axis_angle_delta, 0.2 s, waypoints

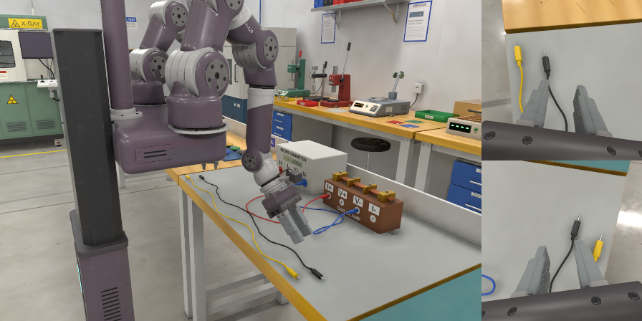R 302 -248 81, 26 -57 -78, -91 -41 0, 36. L 326 382 81, 22 59 -78, 94 -35 1, 36. Base. Camera -217 -887 526, 45 84 -30, 88 -47 0

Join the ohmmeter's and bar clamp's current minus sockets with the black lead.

right position: -1.1 -0.4 -0.6; rotation: 0.08 0.06 -0.99 4.4
left position: -1.1 1.3 -0.7; rotation: -0.01 0.00 1.00 5.6
base: 0.0 0.0 0.0
